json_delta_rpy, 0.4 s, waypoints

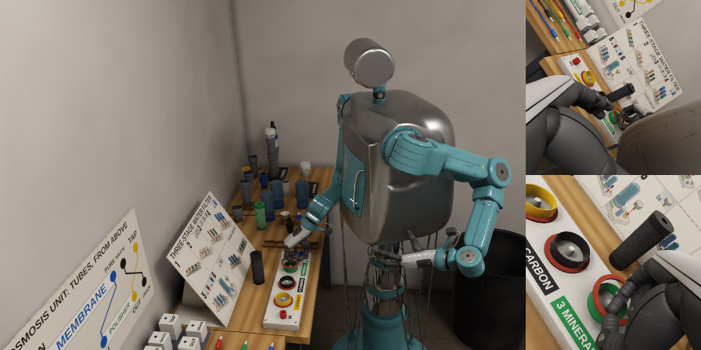R 325 -6 49, -3 4 -100, 100 -1 -3, 0, tips 17 36 107, 19 52 108, 7 44 68. L 63 203 218, 24 -97 3, -91 -22 34, 96, tips 15 12 123, 21 -106 124, 4 -106 125. Base. Camera 556 1287 1017, -10 -90 -42, -98 15 -9

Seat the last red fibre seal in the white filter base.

{"right": {"position": {"x": 0.0, "y": 0.5, "z": -8.1}, "rotation": {"roll": 3.6, "pitch": 3.5, "yaw": 0.1}, "grip": 0.01, "thumb": {"thumb_x": 0.4, "thumb_y": 2.9, "thumb_z": -1.2}, "index": {"index_x": 0.4, "index_y": -3.0, "index_z": -1.6}, "middle": {"middle_x": 0.0, "middle_y": 0.1, "middle_z": 0.3}}, "left": {"position": {"x": 0.1, "y": -0.2, "z": 0.0}, "thumb": {"thumb_x": 0.0, "thumb_y": -0.1, "thumb_z": 0.0}}}
